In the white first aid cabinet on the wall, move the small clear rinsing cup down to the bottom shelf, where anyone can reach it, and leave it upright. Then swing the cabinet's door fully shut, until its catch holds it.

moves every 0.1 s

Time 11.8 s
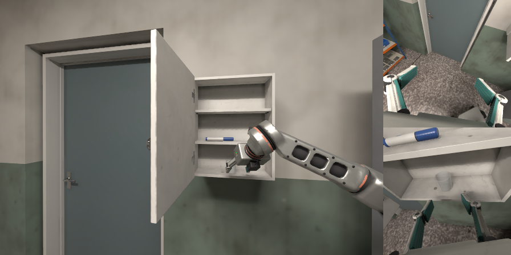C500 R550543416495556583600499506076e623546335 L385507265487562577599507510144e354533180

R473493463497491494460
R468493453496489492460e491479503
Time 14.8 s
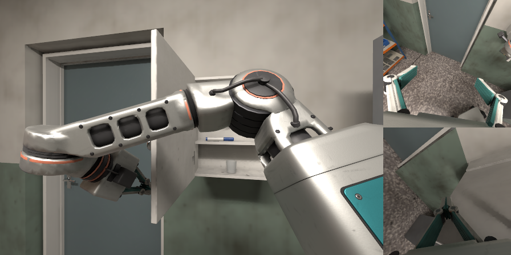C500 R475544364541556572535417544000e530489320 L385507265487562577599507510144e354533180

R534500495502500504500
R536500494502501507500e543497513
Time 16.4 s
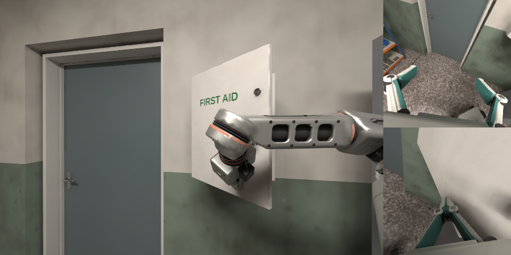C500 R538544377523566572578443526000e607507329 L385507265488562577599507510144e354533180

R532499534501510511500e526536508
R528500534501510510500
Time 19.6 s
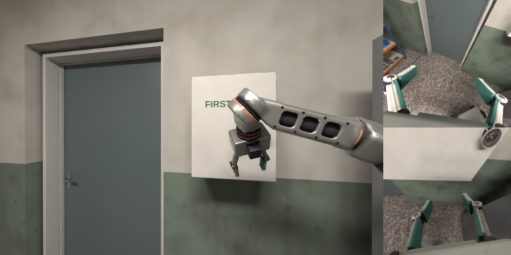C500 R552535388525572565596474492081e613515330 L385507265487562577599507510144e354533180

hold
hold
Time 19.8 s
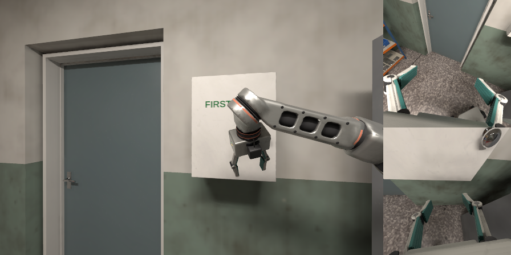C500 R552535388525572564596474492081e613515330 L385507265487562577599507510144e354533180

hold
hold
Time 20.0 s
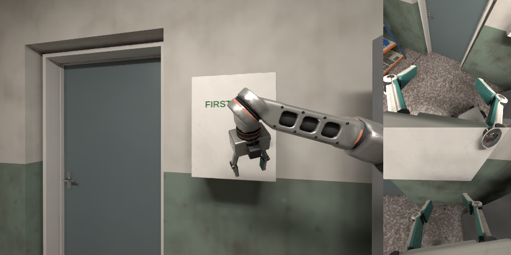C500 R552535388525572564596474492081e613515330 L385507265487562577599507510144e354533180

hold
hold
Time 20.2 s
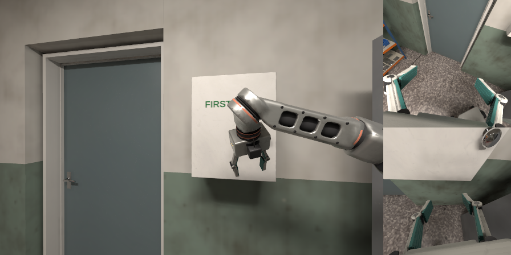C500 R552535388525572564596474492081e613515330 L385507265487562577599507510144e354533180

done
